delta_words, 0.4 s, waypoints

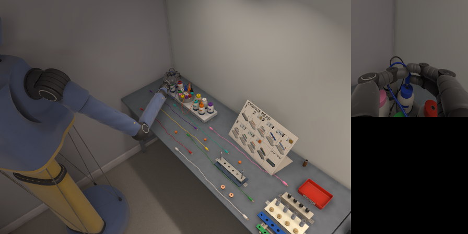R -139 1224 1784, 29 14 95, 96 -6 -28, 0, tips 0 -13 161, 15 2 158, -15 11 161. Base. Camera 1402, -7 70 71, 99 10 0

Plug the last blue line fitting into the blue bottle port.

R right 2 down 8 tipnear 2t500513491i500495497m500487493 B500500500
